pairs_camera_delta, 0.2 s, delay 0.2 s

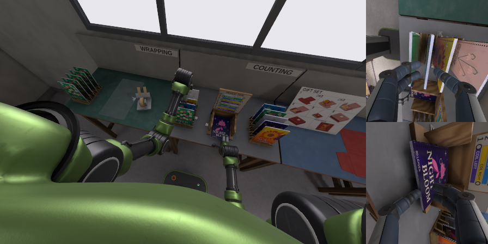R 298 123 907, 21 -47 86, 14 -86 -50, 22, tips 0 -21 145, 12 19 146, -12 19 147. L 14 -146 820, -2 57 82, 22 -80 56, 25, tips 0 22 146, 12 -21 147, -12 -20 146. Base. Camera 1693, 0 -47 -88

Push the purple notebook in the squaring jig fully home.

R: position x=+4 y=+4 z=-13 rotation rx=+0.4 ry=+0.3 rz=+3.8 grip=+2 thumb thumb_x=+0 thumb_y=+0 thumb_z=+0 index index_x=+0 index_y=+0 index_z=+0 middle middle_x=+0 middle_y=+2 middle_z=+0 | L: position x=+0 y=+0 z=+1 grip=-1 thumb thumb_x=+0 thumb_y=+0 thumb_z=+0 index index_x=+0 index_y=+0 index_z=+0 middle middle_x=+0 middle_y=-1 middle_z=+0 | base forward=+0 left=+0 turn_left=+0.0
